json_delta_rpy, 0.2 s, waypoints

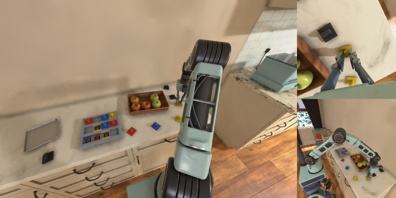R 516 -309 38, 0 0 -100, -37 -93 0, 18. Base. Camera -1 110 637, 70 -22 -68, -30 -95 0

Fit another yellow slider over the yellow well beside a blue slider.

{"arm": {"position": {"x": -0.5, "y": 12.2, "z": 30.4}, "rotation": {"roll": -0.1, "pitch": -0.1, "yaw": -0.4}, "grip": 0.06}, "base": {"forward": 0.0, "left": -0.5, "turn_left": 0.0}}
